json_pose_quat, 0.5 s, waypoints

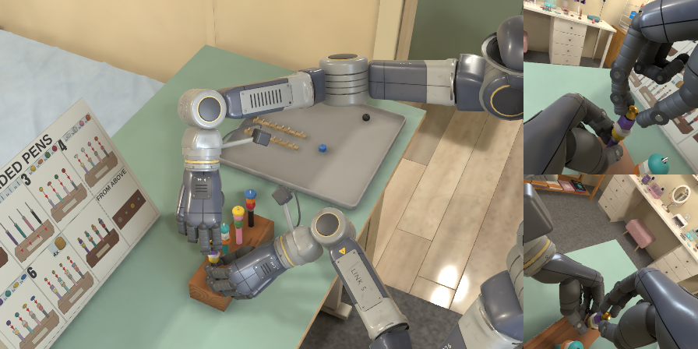R 577 13 157, 0 0 -100, -10 99 0, 9, tips 15 35 124, 24 59 125, 6 59 125, -10 40 66, -21 39 59. L 577 16 86, 73 -37 -57, -45 -89 0, 6, tips 15 -36 124, 21 -56 125, 4 -58 125, -12 -52 122, -27 -53 109. Base. Camera 393 808 1111, 9 -71 -70, -99 -12 0
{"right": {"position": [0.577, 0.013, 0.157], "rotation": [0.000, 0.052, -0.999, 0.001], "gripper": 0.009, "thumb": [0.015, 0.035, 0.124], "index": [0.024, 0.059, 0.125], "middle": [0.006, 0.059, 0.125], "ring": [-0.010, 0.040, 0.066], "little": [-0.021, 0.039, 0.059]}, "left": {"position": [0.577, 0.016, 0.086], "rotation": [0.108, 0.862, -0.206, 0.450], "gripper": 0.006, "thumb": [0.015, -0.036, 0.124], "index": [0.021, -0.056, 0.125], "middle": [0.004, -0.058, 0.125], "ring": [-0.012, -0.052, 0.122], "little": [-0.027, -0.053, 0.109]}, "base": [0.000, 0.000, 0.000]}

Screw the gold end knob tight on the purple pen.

{"right": {"position": [0.576, 0.013, 0.156], "rotation": [0.002, -0.389, -0.921, 0.003], "gripper": 0.007, "thumb": [0.015, 0.033, 0.124], "index": [0.024, 0.057, 0.125], "middle": [0.006, 0.055, 0.125]}, "left": {"position": [0.576, 0.015, 0.086], "rotation": [0.109, 0.862, -0.206, 0.450], "gripper": 0.000, "thumb": [0.016, -0.050, 0.119], "index": [0.021, -0.049, 0.123], "middle": [0.004, -0.051, 0.123]}}
